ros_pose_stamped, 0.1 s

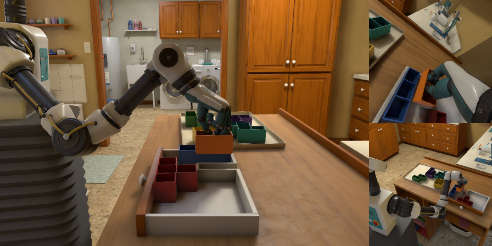R 582 -404 96, 2 -2 -100, 96 -28 3, 0, tips 16 39 123, 26 49 125, 6 51 124, -9 40 58, -20 38 54. Base. Camera 396 -1081 314, 16 96 -25, 99 -16 -1
pose: {position: {x: 0.5825, y: -0.4036, z: 0.0962}, orientation: {x: 0.801, y: 0.598, z: 0.004, w: 0.015}}
gripper: {position: 0.0000}
thumb: {thumb_x: 0.0158, thumb_y: 0.0389, thumb_z: 0.1234}
index: {index_x: 0.0264, index_y: 0.0487, index_z: 0.1247}
middle: {middle_x: 0.0060, middle_y: 0.0512, middle_z: 0.1243}
ring: {ring_x: -0.0093, ring_y: 0.0400, ring_z: 0.0585}
little: {little_x: -0.0204, little_y: 0.0384, little_z: 0.0542}
base: {forward: 0.0000, left: 0.0000, turn_left: 0.000}

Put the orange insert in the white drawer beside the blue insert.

pose: {position: {x: 0.5830, y: -0.4028, z: 0.0932}, orientation: {x: 0.801, y: 0.598, z: 0.004, w: 0.015}}
thumb: {thumb_x: 0.0192, thumb_y: 0.0663, thumb_z: 0.1099}
index: {index_x: 0.0198, index_y: 0.0367, index_z: 0.1185}
middle: {middle_x: 0.0049, middle_y: 0.0382, middle_z: 0.1163}
ring: {ring_x: -0.0095, ring_y: 0.0402, ring_z: 0.0584}
little: {little_x: -0.0198, little_y: 0.0383, little_z: 0.0545}
base: {forward: 0.0000, left: 0.0000, turn_left: -0.001}
